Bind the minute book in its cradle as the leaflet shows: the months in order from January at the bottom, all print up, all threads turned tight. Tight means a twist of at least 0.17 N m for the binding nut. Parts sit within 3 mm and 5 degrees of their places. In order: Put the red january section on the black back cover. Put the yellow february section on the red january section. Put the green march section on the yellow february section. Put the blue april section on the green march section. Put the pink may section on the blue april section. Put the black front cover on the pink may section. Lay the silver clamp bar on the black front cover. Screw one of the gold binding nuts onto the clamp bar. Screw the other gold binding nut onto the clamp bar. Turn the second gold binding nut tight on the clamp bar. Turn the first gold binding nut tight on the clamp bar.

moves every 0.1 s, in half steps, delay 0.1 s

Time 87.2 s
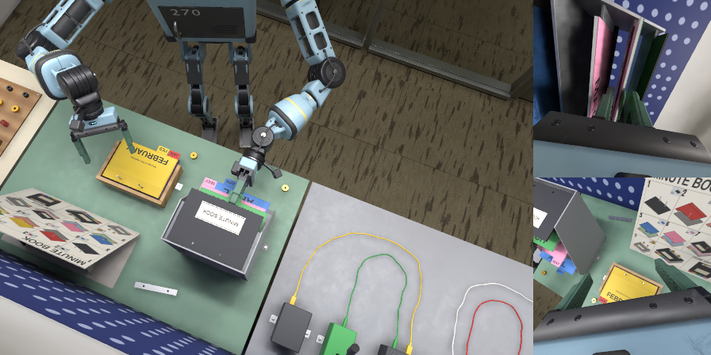C572 R400756349515581444404500473110e341747426 L484778320463502407497400499028e555774428

hold
hold
hold
hold
hold
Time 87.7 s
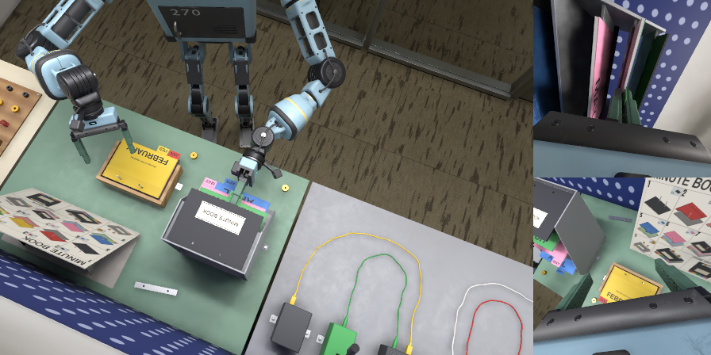C572 R400756349515581444404500473110e341747426 L484778320463502407497400499004e555774428

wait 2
L503496509
L508492523
L513492534
L519494543
L527494563
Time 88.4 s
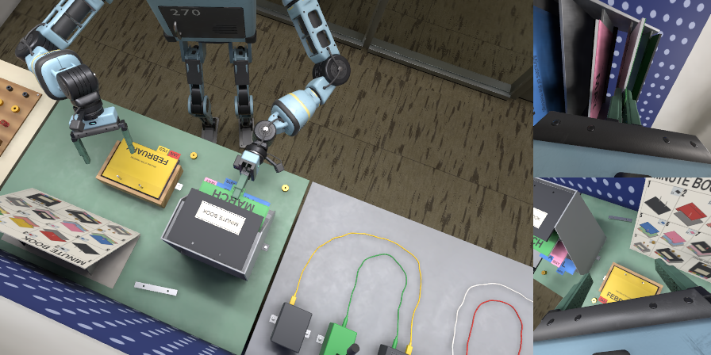C572 R400756349515581444404500473110e341747426 L486777325463502407497400499004e559774431

L535494583
L540494593e568492559
L538494597498500499500
L523494589
L504496578
